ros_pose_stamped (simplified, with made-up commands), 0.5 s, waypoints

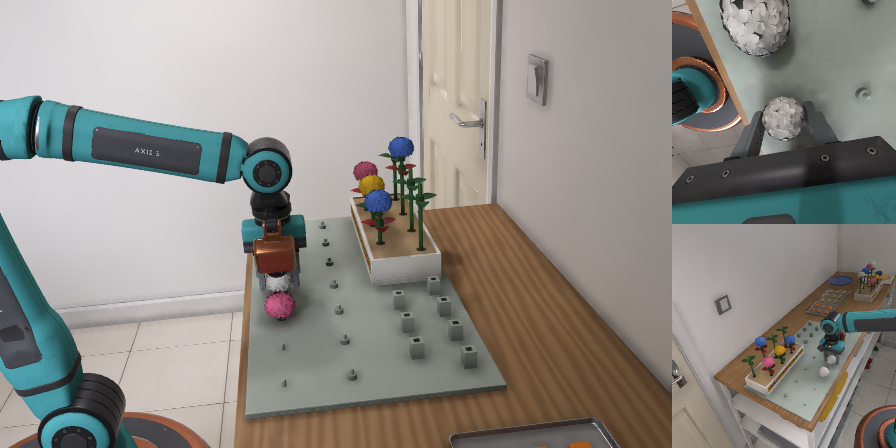R 468 28 33, 0 0 -100, 100 7 0, 51. Camera 572 -1054 595, 1 92 -39, 100 -3 -7
pose: {position: {x: 0.4675, y: 0.0285, z: 0.0334}, orientation: {x: -0.683, y: -0.730, z: 0.002, w: 0.000}}
gripper: {position: 0.0507}

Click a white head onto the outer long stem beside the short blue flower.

pose: {position: {x: 0.4987, y: 0.0337, z: 0.1041}, orientation: {x: -0.683, y: -0.730, z: 0.003, w: 0.001}}
gripper: {position: 0.0455}
